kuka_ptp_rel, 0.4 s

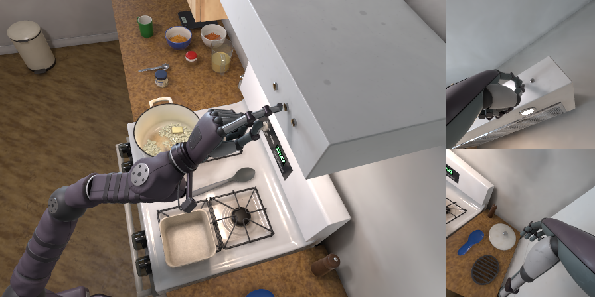R joints -21 23 21 38 -45 95 18, 578 -194 500, 0 0 -100, 100 0 0, 114, tips 15 -24 137, 21 109 141, 4 109 141, -13 110 136, -28 111 118. L joints 28 37 82 59 -164 28 96, 740 242 724, 100 -1 -5, -5 -13 -99, 0, tips 35 -89 105, 29 -118 140, 5 -32 67, -9 -29 61, -21 -30 56. Torso joints 477. Camera 530 -50 1205, 21 48 -85, 95 -29 8

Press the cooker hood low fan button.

L: PTP_REL {A1 -0.18, A2 -0.43, A3 -0.70, A4 -0.01, A5 1.36, A6 -0.03, A7 -0.54}
